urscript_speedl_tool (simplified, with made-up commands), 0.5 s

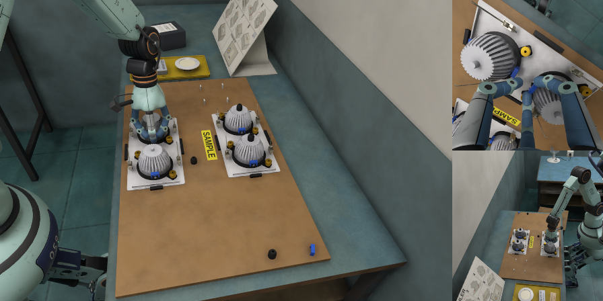R -177 577 664, 4 98 -17, -21 18 96, 22, tips 0 -18 146, 18 10 146, -17 9 146. Base. Camera 637, 3 69 73, 100 -4 0

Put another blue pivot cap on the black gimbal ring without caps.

speedl(in_tool([0.001, 0.002, 0.015, 0.00, 0.00, -0.01]), a=5)
rq_move(219)
set_thumb([0.000, 0.000, 0.000])
set_index([0.000, 0.000, 0.000])
set_middle([0.000, 0.000, 0.000])
set_base([0.000, 0.000, 0.000])
